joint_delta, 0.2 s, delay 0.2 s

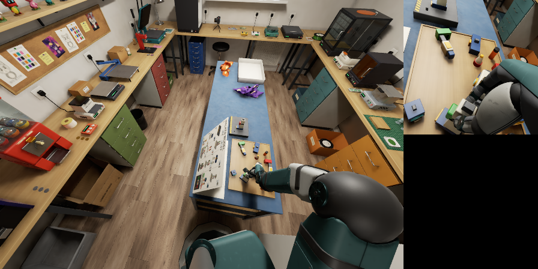R joints -59 43 121 -15 30, 284 438 903, -28 12 -95, 80 57 -17, 10, tips 15 28 124, 15 63 125, 6 44 71. Torso joints 743. Base. Head 77 55. Camera -44 243 1684, 13 56 -82, 98 -22 0

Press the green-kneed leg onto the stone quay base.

R485502452579265496t500502500i500498500m500500500 B500500500
